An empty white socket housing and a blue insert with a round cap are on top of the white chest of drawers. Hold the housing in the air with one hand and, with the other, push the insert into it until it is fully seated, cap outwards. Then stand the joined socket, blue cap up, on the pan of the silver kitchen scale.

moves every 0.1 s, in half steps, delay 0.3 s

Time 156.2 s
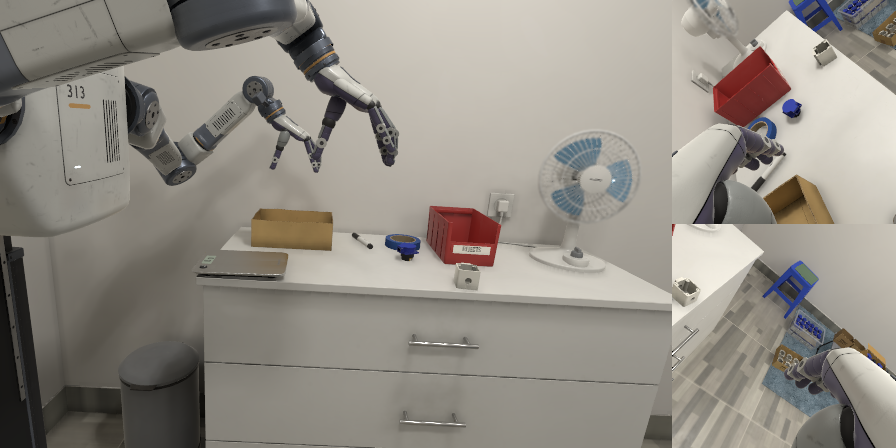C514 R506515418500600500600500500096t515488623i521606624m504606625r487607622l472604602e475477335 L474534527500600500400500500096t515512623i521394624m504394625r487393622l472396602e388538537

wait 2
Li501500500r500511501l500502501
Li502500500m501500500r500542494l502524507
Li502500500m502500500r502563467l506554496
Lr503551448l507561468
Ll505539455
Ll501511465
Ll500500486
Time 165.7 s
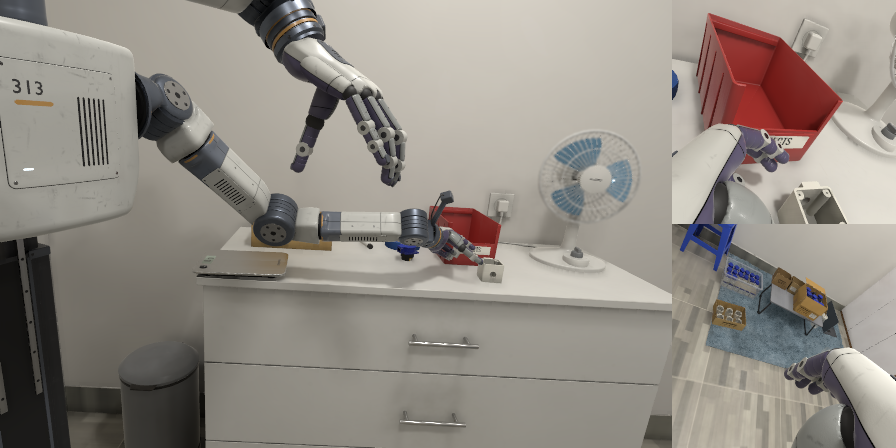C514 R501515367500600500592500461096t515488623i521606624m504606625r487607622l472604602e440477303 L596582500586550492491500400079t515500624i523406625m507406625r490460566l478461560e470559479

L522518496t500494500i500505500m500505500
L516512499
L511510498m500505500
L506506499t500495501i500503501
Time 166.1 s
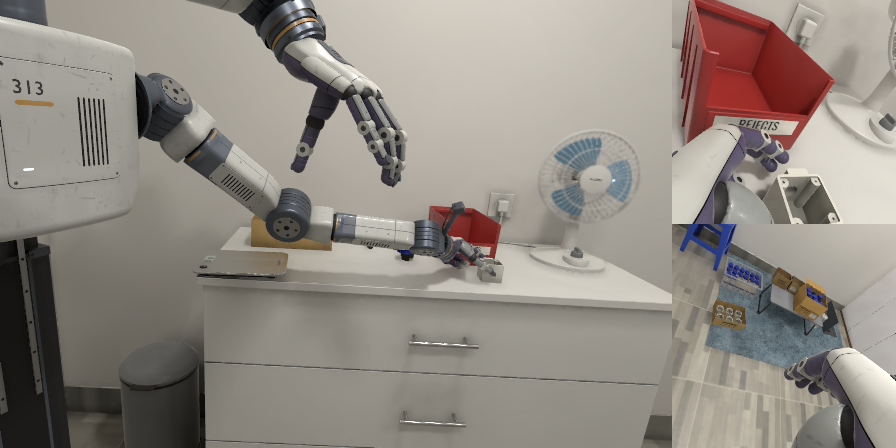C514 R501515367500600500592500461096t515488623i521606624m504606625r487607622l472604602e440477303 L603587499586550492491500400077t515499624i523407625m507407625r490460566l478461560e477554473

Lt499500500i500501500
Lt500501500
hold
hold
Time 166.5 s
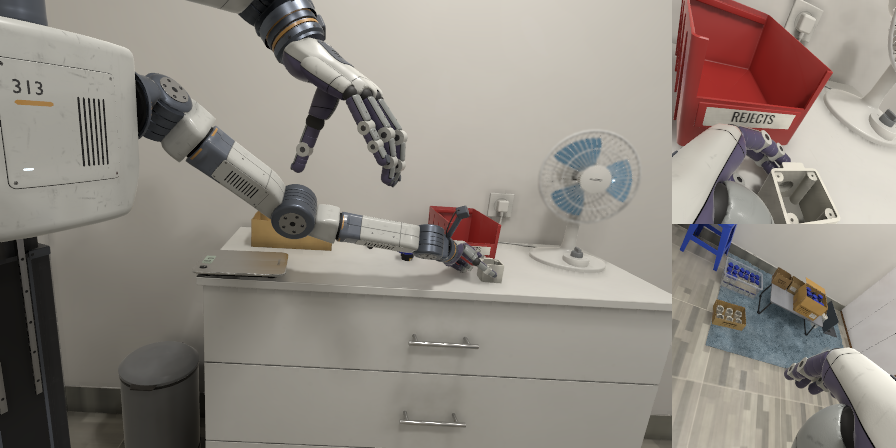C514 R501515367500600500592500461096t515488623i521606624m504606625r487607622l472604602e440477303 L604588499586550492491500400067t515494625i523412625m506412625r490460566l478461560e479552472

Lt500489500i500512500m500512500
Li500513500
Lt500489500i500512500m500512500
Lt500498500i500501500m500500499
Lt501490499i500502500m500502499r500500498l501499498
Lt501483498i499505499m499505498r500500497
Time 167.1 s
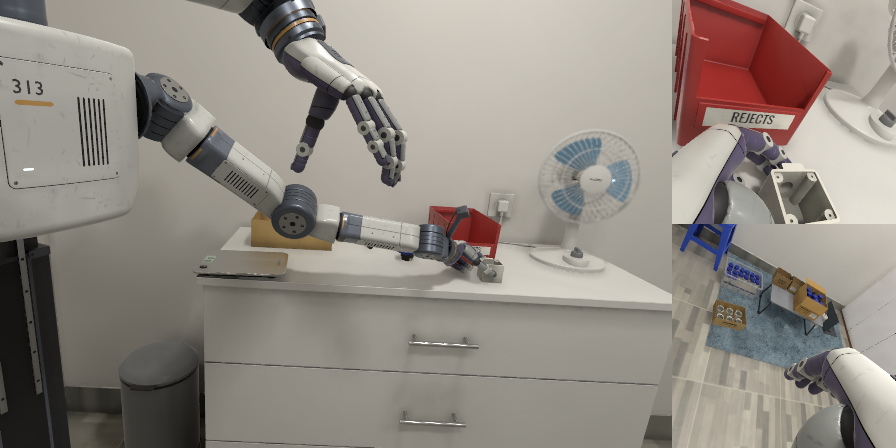C514 R501515367500600500592500461096t515488623i521606624m504606625r487607622l472604602e440477303 L604588499586550492491500400055t515490625i524420625m507420626r490460566l478461560e479552472

L503498500t501482498i499508499m499507498l501500497
Lt501482498i499511499m499510498r500500497l500500497
L504492498i500512499m500510498r500500497
L508482496r500500497l500500498
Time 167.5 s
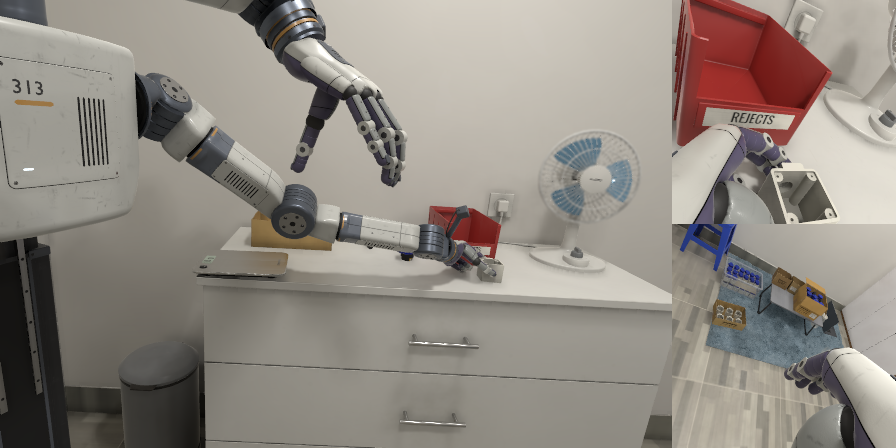C514 R501515367500600500592500461096t515488623i521606624m504606625r487607622l472604602e440477303 L604588499586550492491500400053t515487624i523419625m506420625r490460564l479460558e479552472

L510468482500502500500r500500497l501499498
L503456461500506500500
L487452435500516500500r500499497l500499498
L466454413500532500500e444546539
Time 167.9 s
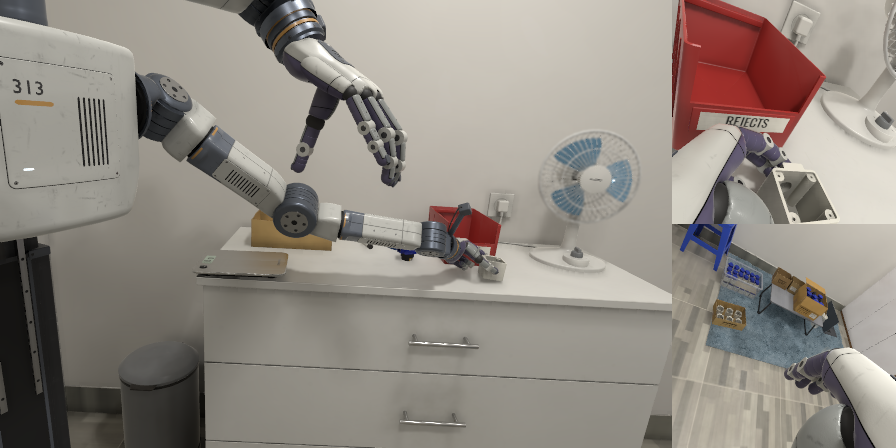C514 R501515367500600500592500461096t515488623i521606624m504606625r487607622l472604602e440477303 L606584497586550492490500400052t515487624i524420625m507421625r491460560l479460554e480551471

L449462398498546499500e433544558
L439470391500552497500m499508499r499499499l500499499e432534565
L437478392500550497500e440520561
L432484391498550499500e449508559
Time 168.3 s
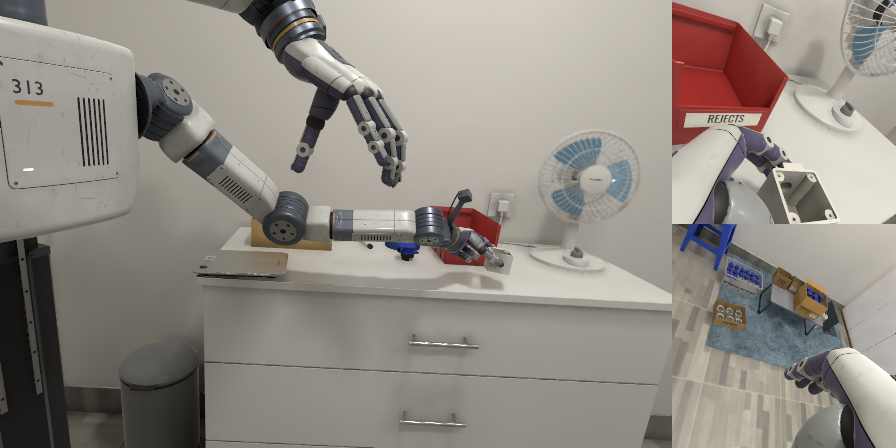C514 R501515367500600500592500461096t515488623i521606624m504606625r487607622l472604602e440477303 L600575480583550475471500404052t515487624i524420625m507422625r491459557l479459552e471559477

L431486393498550499500m500508498r500499499l500500499e457498558
L428488393501550498500e464490555
L427490392501548498500e472484551
L427492395498548499500
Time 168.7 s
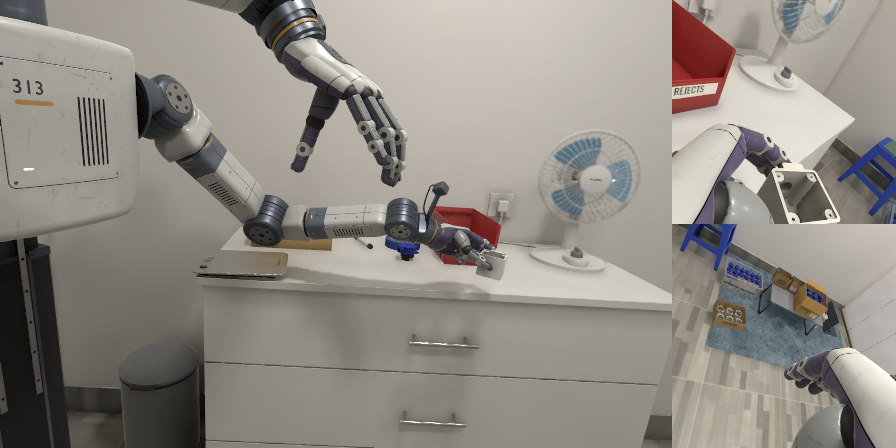C514 R501515367500600500592500461096t515488623i521606624m504606625r487607622l472604602e440477302 L586571457570549448441500420052t515487624i524420625m506421626r490458557l478458551e460562489

L427494395498548499500
L426494397498546499500
L424494395501546498500e503472531
L422494396501544498500e510468527
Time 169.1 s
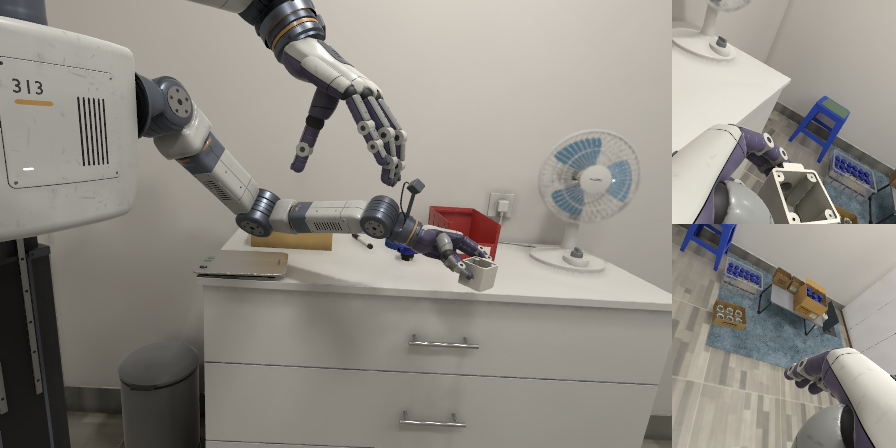C514 R501515367500600500592500461096t515488623i521606624m504606625r487607622l472604602e440477303 L570569434550548428418501443052t515487624i524420625m507422625r490458556l478459551e455559497

L423494397500544497500
L420496398498544499500
L421496400500544500500
L419496396501542498500
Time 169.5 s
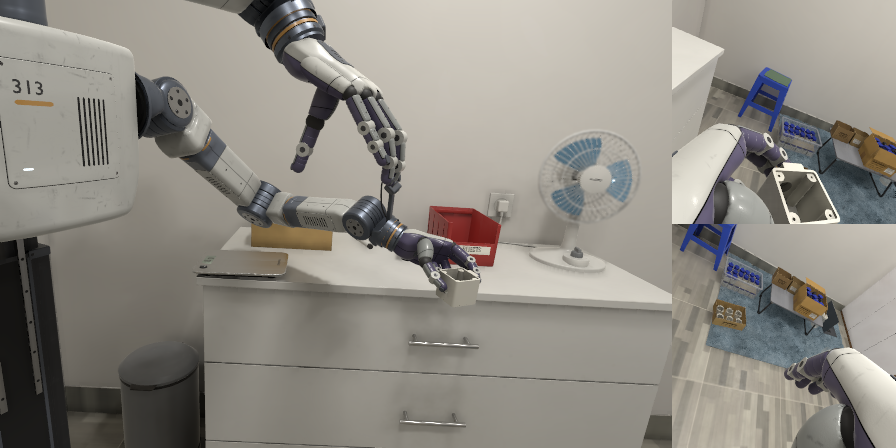C514 R501515367500600500592500461096t515488623i521606624m504606625r487607622l472604602e440477303 L553568412526548416404503471052t515487624i524420625m507422625r490458556l478459551e456554502

L419496399501542498500
L418498398501542498500
L418496401501540498500
L415496401501538498500e541492466
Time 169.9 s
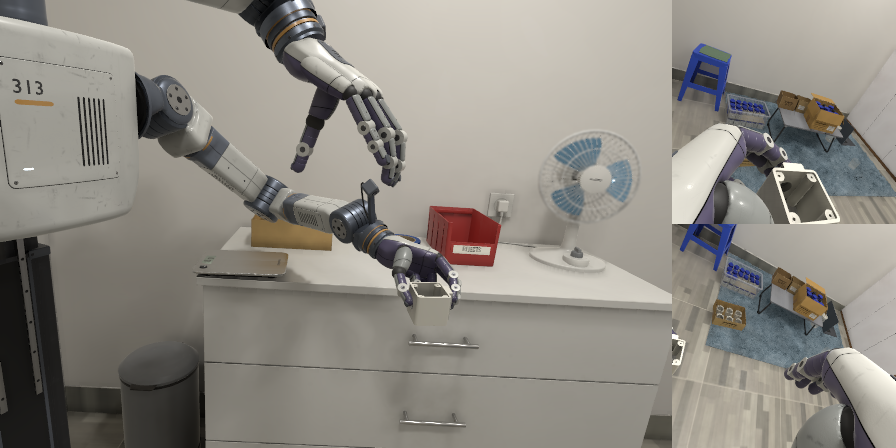C514 R501515367500600500592500461096t515488623i521606624m504606625r487607622l472604602e440477303 L535567391501548412400504501052t515487624i524420625m507422625r490458556l478459551e461551500

L414496400500538497500
L413496402501538498500
L411496403500536500500
L409494404501536498500
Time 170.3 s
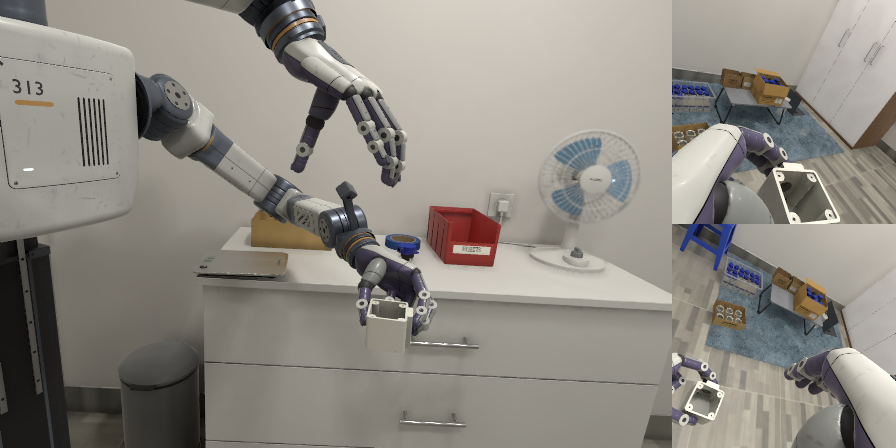C514 R501515367500600500592500461096t515488623i521606624m504606625r487607622l472604602e440477303 L516567370478549416404505528052t515487624i524420625m507422625r490458556l478459551e469550493

L406496404501534498500
L407494406501532498500
L404496408501532498500e528506419
L402494409501532498500
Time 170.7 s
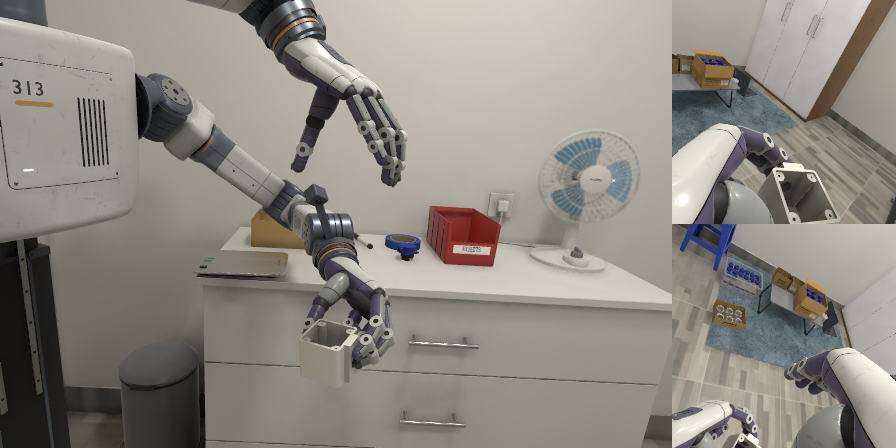C514 R501515367500600500592500461096t515488623i521606624m504606625r487607622l472604602e440477303 L497566351458550424414506551052t515487624i524420625m507422625r490458556l478459551e476552480

L407494417501528498500
L409492424501524498500
L420492436501520498500
L436494452500514500500
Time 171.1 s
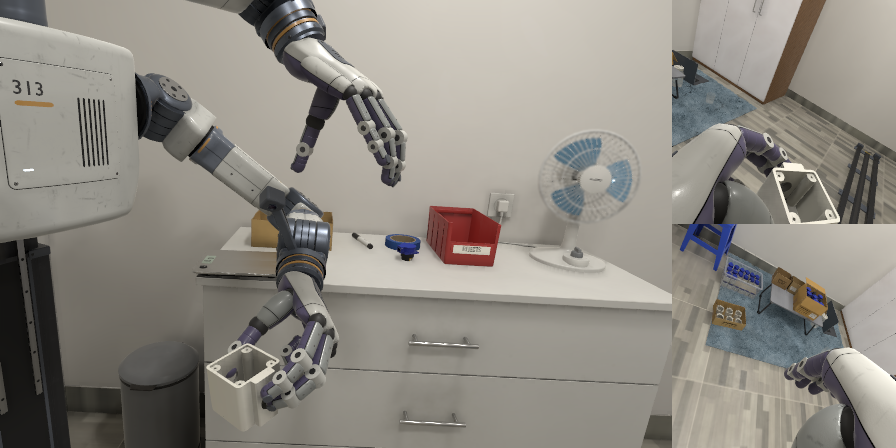C514 R501515367500600500592500461096t515488623i521606624m504606625r487607622l472604602e440477303 L476565333443551436428506569052t515487624i524420625m507422625r490458556l478459551e480554463

L453496467500510500500
L466498476500506500500
L477498484500504500500
L489500492500502500500
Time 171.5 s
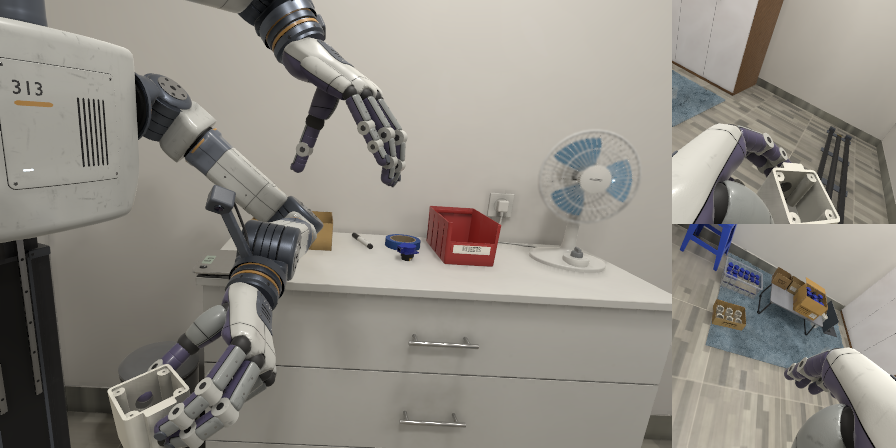C514 R501515367500600500592500461096t515488623i521606624m504606625r487607622l472604602e440477303 L462564322436551443436506577052t515487624i524420625m507422625r490458556l478459551e480556450

hold
hold
Lt502482498i499511499r500499500
hold
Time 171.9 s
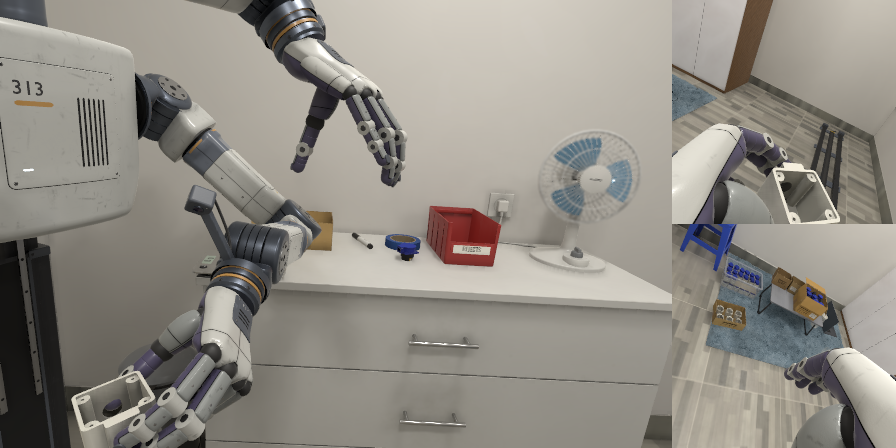C514 R501515367500600500592500461096t515488623i521606624m504606625r487607622l472604602e440477303 L459564320435552444438506578052t515487624i524420625m507422625r490458556l478459551e479557448

B500500503
B500500508
B500500514
B500500520
B500500526
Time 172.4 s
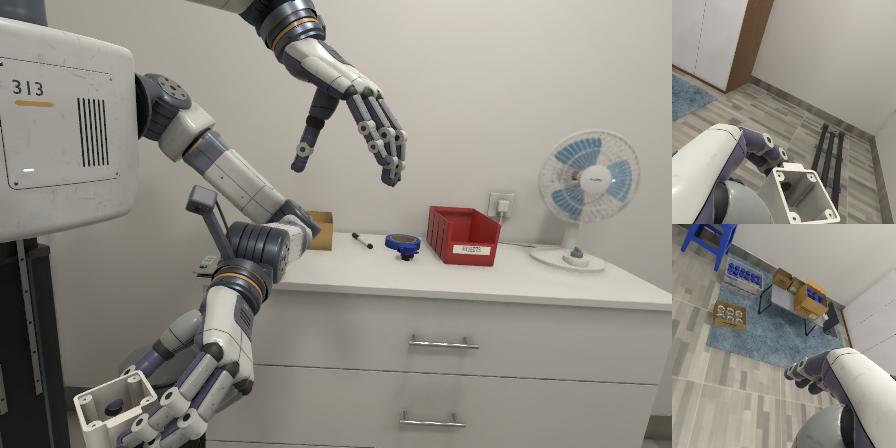C514 R502515368500600500593500462096t515488623i521606624m504606625r487607622l472604602e441477303 L460564321436552443437506577052t515487624i523420625m507422625r490457556l478459551e479557449

B500500532
B500500537
B500500541
B500500547
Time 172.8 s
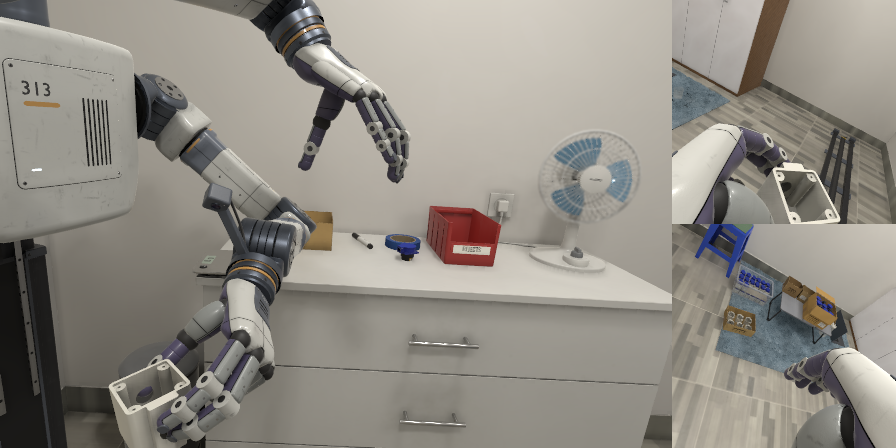C514 R504515378500600500595500469096t515488623i521606624m504606625r487607622l472604602e449477308 L466564327440552439431506572052t515487624i523420625m507422625r490457556l478459551e475557456

B500500552
B500500557
B500500561
B500500566
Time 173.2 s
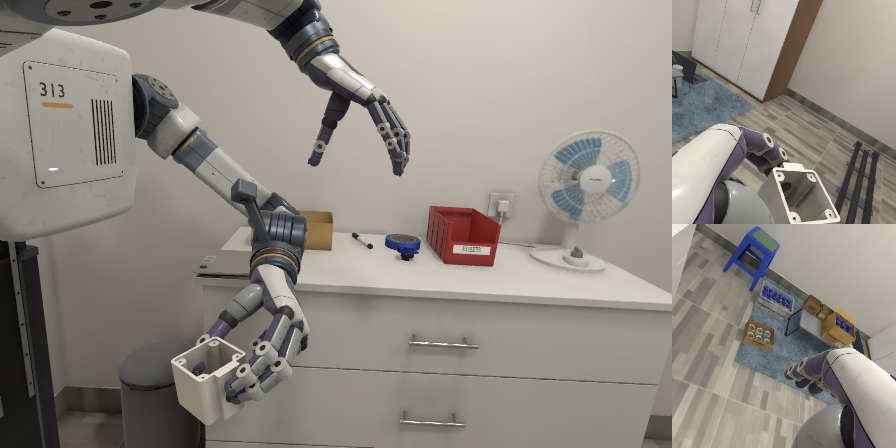C514 R507515396500600500598500483096t515488623i521606624m504606625r487607622l472604602e461477319 L476564341449552431422506562052t515487624i523420625m507422625r490457556l478459551e467557470

B500500569
B500500572
B500500575
B500500578
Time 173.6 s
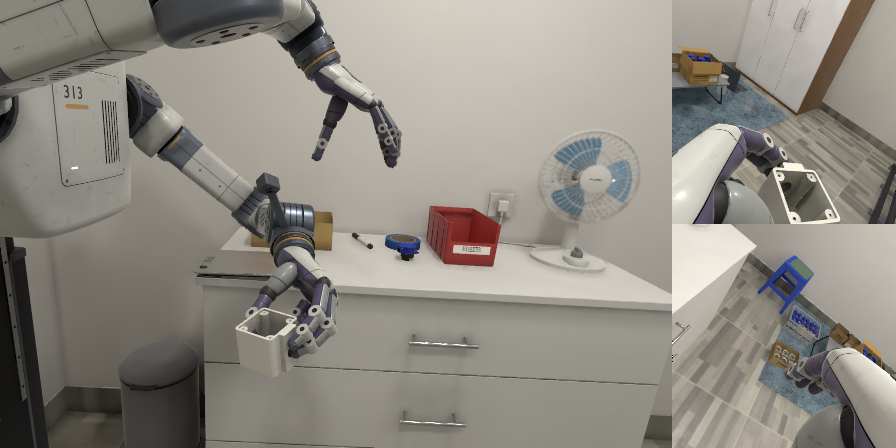C514 R506515421500600500600500502096t515488623i521606624m504606625r487607622l472604602e476477338 L487564361464552422411506546052t515487624i523420625m507422625r490457556l478459551e453557486

B500500581
B500500581
B500500583
B500500585
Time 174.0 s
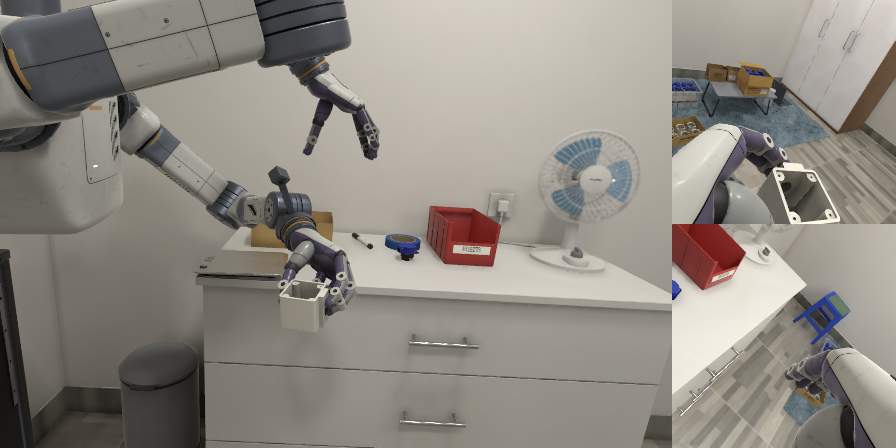C514 R499515451500600500597500525096t515488623i521606624m504606625r487607622l472604602e489477363 L494564388483552416403506524052t515487624i523420625m507422625r490457556l478459551e432557502

B500500586
B500500585
B500500586
B500500585
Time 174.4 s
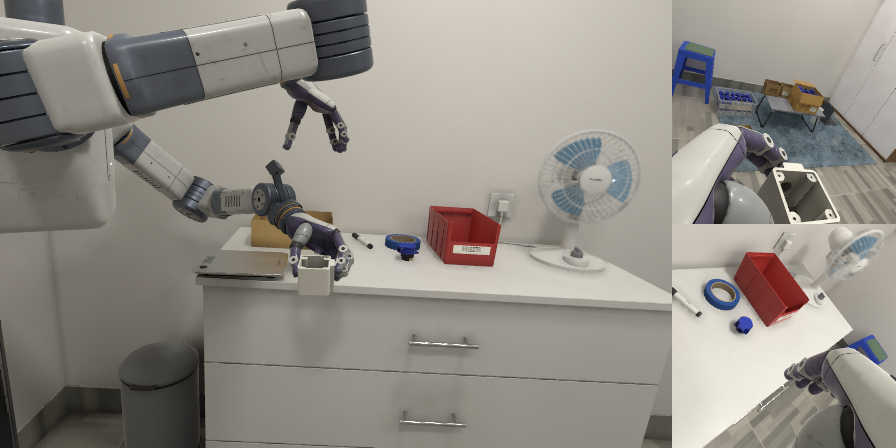C514 R483515480500600500587500549096t515488623i521606624m504606625r487607622l472604602e496477392 L494564418505552414400506498052t515487624i523420625m507422625r490457556l478459551e406557512

B500500585
B500500582
B500500582
B500500579
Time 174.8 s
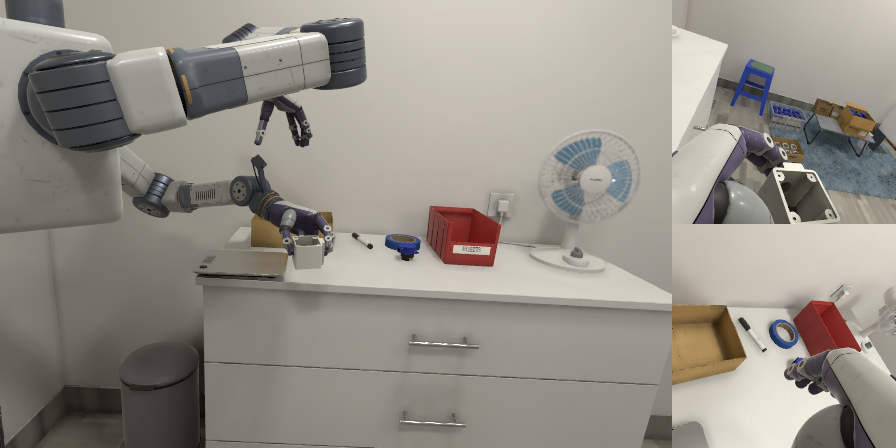C514 R460515505500600500572500570096t515488623i521606624m504606625r487607622l472604602e495477423 L487564448526552419404506473052t515487624i523420625m507422625r490457556l478459551e377557516

B500500576
B500500574
B500500570
B500500567
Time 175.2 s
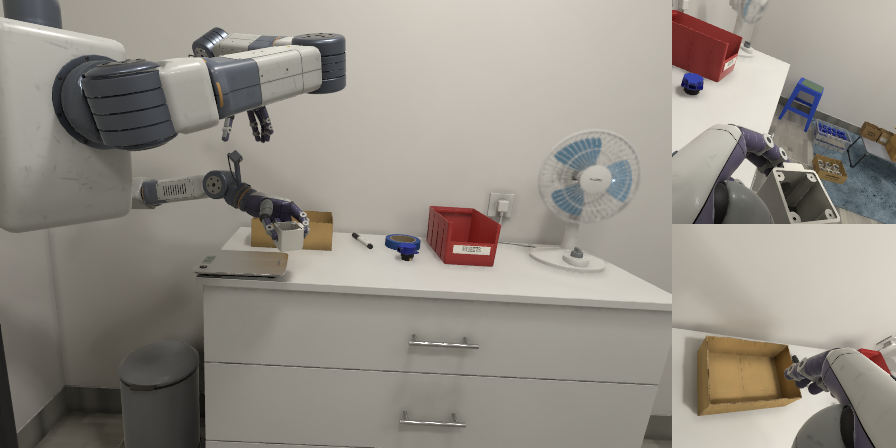C514 R434515522500600500553500585096t515488623i521606624m504606625r487607622l472604602e487477451 L473564473545552427413506451052t515487624i523420625m507422625r490457556l478459551e350557513

B500500563
B500500559
B500500555
B500500550
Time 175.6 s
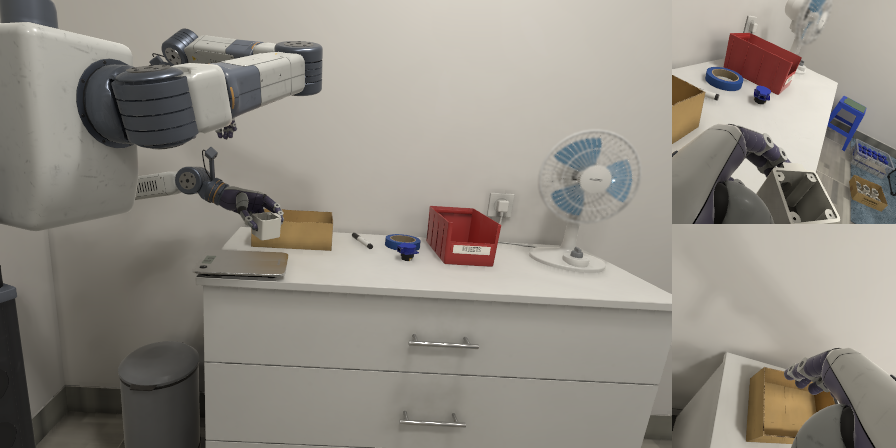C514 R409515531500600500534500594096t515488623i521606624m504606625r487607622l472604602e476477473 L457564491559552438425506434052t515487624i523420625m507422625r490457556l478459551e329557505

B500500544
B500500539
B500500535
B500500529
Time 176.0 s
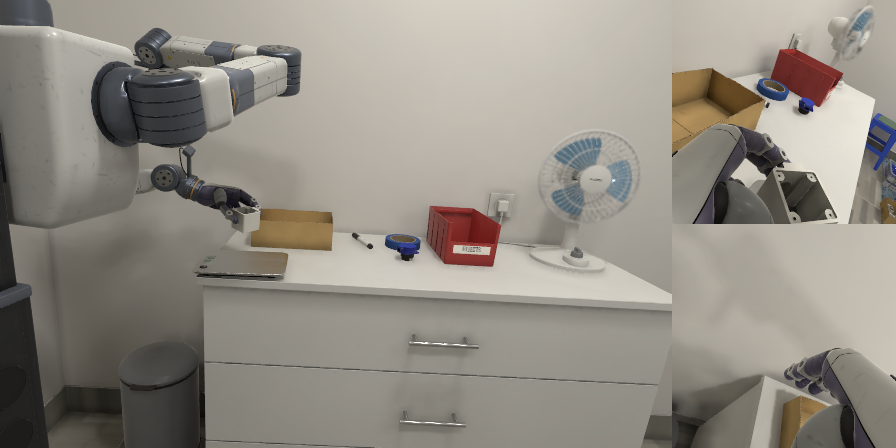C514 R389515534500600500520500598096t515488623i521606624m504606625r487607622l472604602e464477487 L443564502568552448436506423052t515487624i523420625m507422625r490457556l478459551e314557497

B500500522
B500500517
B500500512
hold
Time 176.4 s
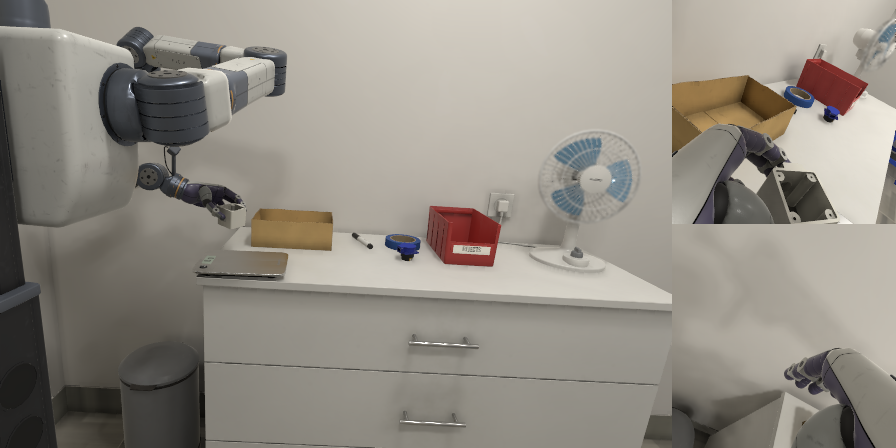C514 R377515535500600500511500599096t515488623i521606624m504606625r487607622l472604602e456477495 L434564508572552454443506418052t515487624i523420625m507422625r490457556l478459551e306557491

hold
hold
hold
Rr500497501
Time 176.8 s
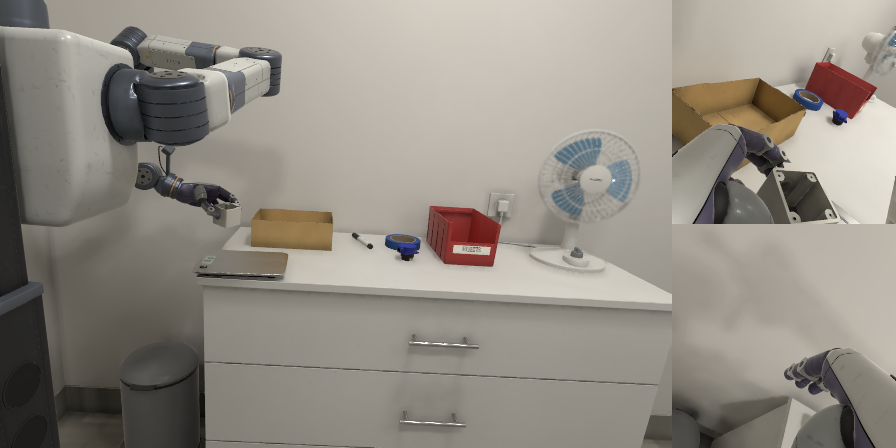C514 R374515535500600500509500600096t515488623i521606624m504606625r487607622l472604602e454477496 L432564509573552456445506417052t515487624i523420625m507422625r490457556l478459551e304557489

Ri501500500m501500500r500476499l501488505
Ri502500500m502500500r501442481l505457504
Ri502500500r502440455l507437480
Rr502462451l505450456
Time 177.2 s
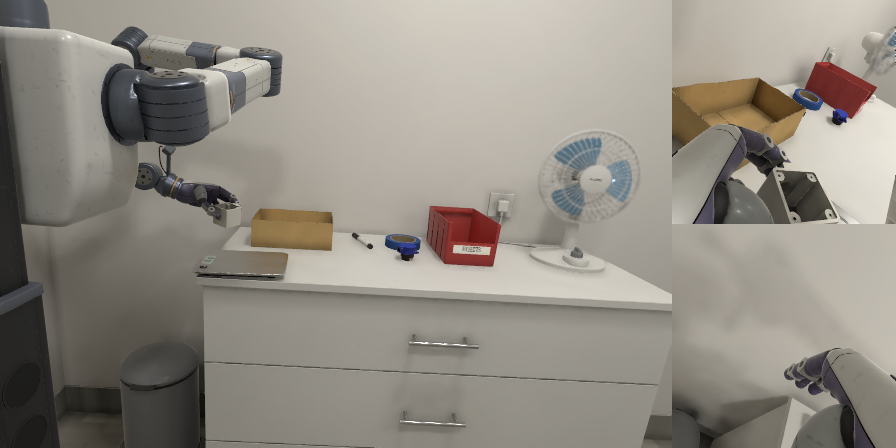C514 R374515535500600500509500600096t515488623i521606624m504606625r487599623l472602604e455477496 L432564509573552455445506417052t515487624i523420625m507422625r490457556l478459551e304557489

Rr501489468l503478458
Rr501499489
Rr501500497l500502493
R506502502t500508501i501489501m500492500r500501495l500501496
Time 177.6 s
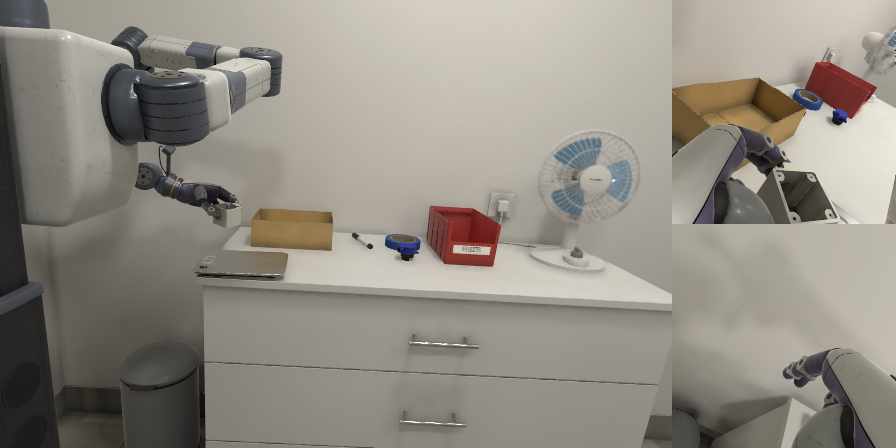C514 R374515535500600500509500600096t515488623i523606624m506606625r489539573l478537568e454477496 L432564509573552456445506417052t515487624i523420625m507422625r490457556l478459551e304557489

R526506508500504500500t500512501i501485501m500488500
R550512516500508500500t500513501i500487500m500488500
R577516522500514500500t500511500i500496500m500488500r500500499
R596522526500518500500t500506500i500496500m500495500
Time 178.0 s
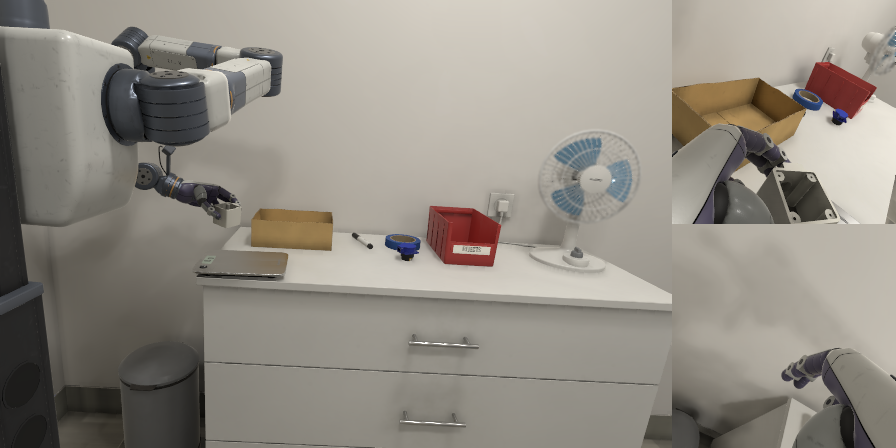C514 R376516535500600500510500600087t515495624i524595626m506599625r490540567l478539560e456478496 L432564509573552456445506417052t515487624i523420625m507422625r490457556l478459551e304557489

R610524528500522500500t500504500m500495500
R620526528500526500500t500505500i500496500m500499500l500500499
R624528526500530500500t500501500i500499500
R625530524500532500500m501499500
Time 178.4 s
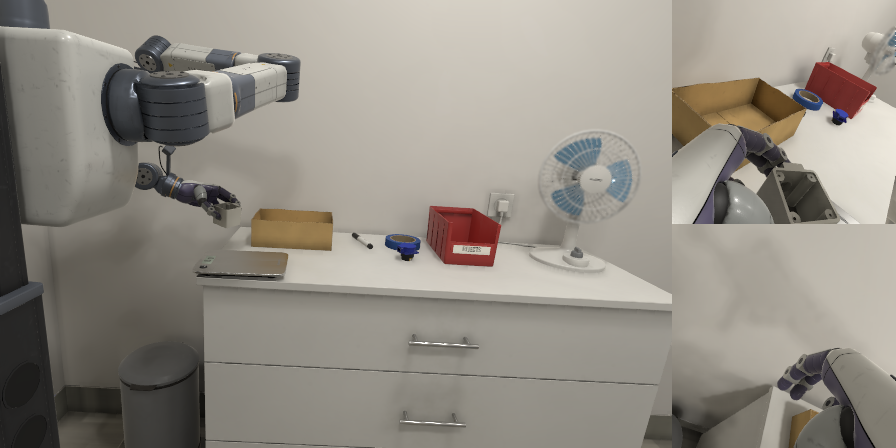C514 R395520541500600500522500598069t515505624i524588625m506589625r490540566l478539560e469481492 L432564509573552456445506417052t515487624i523420625m507422625r490457556l478459551e304557489

R626528523500534500500l501500500
R627528518500534497500m500499500
R624528514500534497500
R624530511500536500500
